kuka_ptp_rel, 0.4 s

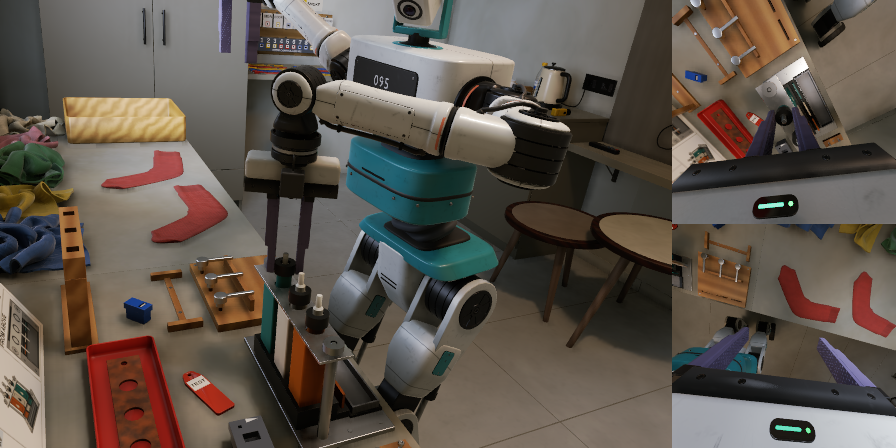R joints 149 56 -108 106 130 -112 52, 330 -282 1194, 0 0 -100, 0 -100 0, 128. L joints 96 49 -89 100 -85 95 112, 469 236 963, 0 0 -100, -87 49 -1, 31. Torso joints 346. Base. Camera 844 889 1362, -53 -75 -40, -84 53 10

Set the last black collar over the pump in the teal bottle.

R: PTP_REL {A1 -0.03, A2 0.03, A3 -0.01, A4 0.07, A5 -0.03, A6 0.05, A7 0.02}
L: PTP_REL {A1 -1.02, A2 0.00, A3 0.87, A4 0.12, A5 -0.70, A6 0.31, A7 -50.95}
L: GRIP(0.0)
